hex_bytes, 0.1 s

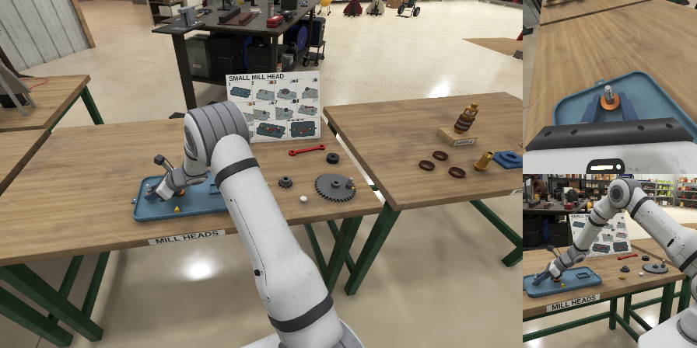R -386 644 628, -81 57 15, 18 0 98, 33. Base. Head -20 42. Camera 679, 0 66 75, 100 0 0

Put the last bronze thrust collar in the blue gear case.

7EC80180F800800800CC7800800800800800
